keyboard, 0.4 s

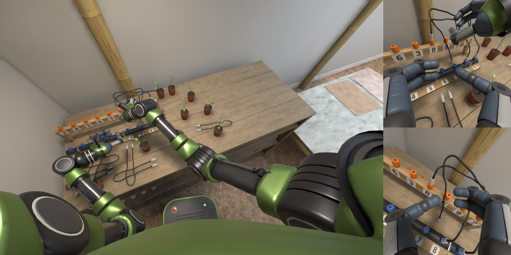R -362 636 514, -55 43 72, 56 -45 69, 22, tips 0 -20 130, 12 19 131, -12 19 131. L -398 661 361, 14 33 93, 99 -1 -15, 27, tips 0 23 130, 12 -22 131, -12 -22 130. Base. Camera 1708, 0 86 51, 100 0 0

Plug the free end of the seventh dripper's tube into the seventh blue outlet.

R> a14 f12 w17 x1 L> a1 f1 s1 q1
